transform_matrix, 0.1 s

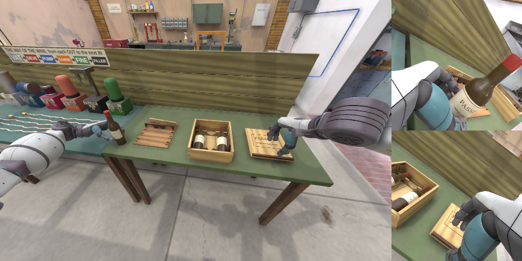R 646 -261 178, 10 1 -99, 99 10 10, 54, tips 21 21 153, 34 95 155, 9 96 154. L 729 537 63, -20 -93 -30, -98 21 1, 47, tips 20 -24 153, 34 -91 154, 9 -91 154. Base. Camera 235 12 553, 77 11 -63, 14 -99 0
right matrix: -0.096 0.990 0.102 0.646 0.995 0.096 0.011 -0.261 0.001 0.103 -0.995 0.178; gripper: 0.054; thumb: 0.021 0.021 0.153; index: 0.034 0.095 0.155; middle: 0.009 0.096 0.154
left matrix: -0.054 -0.978 -0.202 0.729 -0.299 0.209 -0.931 0.537 0.953 0.010 -0.303 0.063; gripper: 0.047; thumb: 0.020 -0.024 0.153; index: 0.034 -0.091 0.154; middle: 0.009 -0.091 0.154
base: 0.000 0.000 0.000

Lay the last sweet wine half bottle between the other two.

right matrix: -0.096 0.990 0.103 0.646 0.995 0.096 0.011 -0.261 0.001 0.103 -0.995 0.178; thumb: 0.021 0.020 0.153; index: 0.034 0.096 0.155
left matrix: -0.049 -0.972 -0.231 0.730 -0.308 0.235 -0.922 0.531 0.950 0.026 -0.310 0.075; gripper: 0.032; thumb: 0.024 -0.050 0.147; index: 0.033 -0.078 0.151; middle: 0.008 -0.078 0.150
